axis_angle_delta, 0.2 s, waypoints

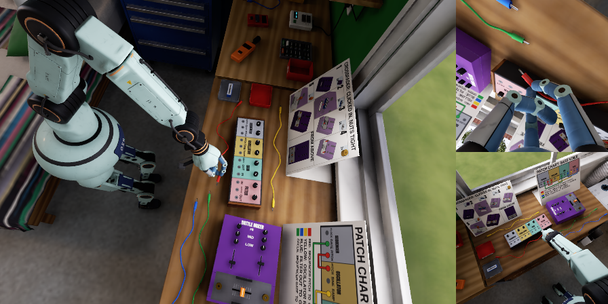R 476 -236 963, 36 -27 -89, 34 93 -15, 13, tips 0 27 99, 5 5 145, -8 3 146. Base. Camera 434 -517 1759, 10 42 -90, 99 -10 6

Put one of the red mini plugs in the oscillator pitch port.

position: 0.8 2.3 0.9; rotation: 0.41 -0.69 -0.59 14.2; gripper: 0.0; thumb: 0.0 0.0 0.0; index: -0.8 -0.2 -0.4; middle: 0.8 0.0 -0.4
